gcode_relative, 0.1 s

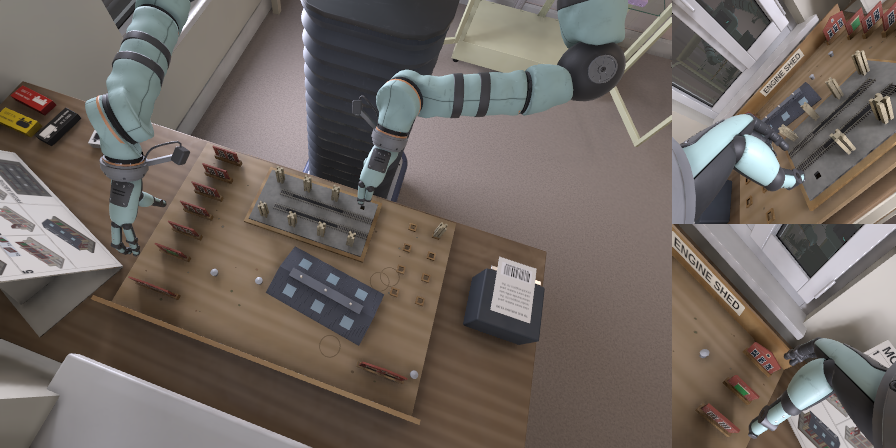R 633 -247 147, 0 0 -100, 100 0 0, 81, tips 13 -10 103, 18 89 104, 3 90 105. L 406 100 107, 3 -3 -100, -100 -2 -3, 20, tips 12 -16 105, 13 -62 105, 5 -36 61. Base. Camera 770 132 758, -39 -9 -92, -33 94 4

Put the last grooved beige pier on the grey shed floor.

T1 G91 G1 X0.0 Y0.3 Z0.1
T2 G91 G1 X1.0 Y23.4 Z-0.4 A0.0 B0.0 C0.0 S19.8
